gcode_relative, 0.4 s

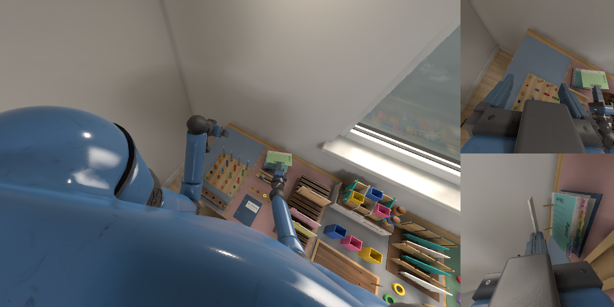R 598 -53 874, 96 16 -25, -22 -16 -96, 2. L 510 300 1084, 57 0 -82, 13 -99 9, 94. Base. Camera 92 29 1695, 47 22 -86, 43 -90 0

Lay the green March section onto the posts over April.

T1 G91 G1 X10.2 Y4.3 Z-15.2 A5.8 B0.6 C-4.9 S0.0
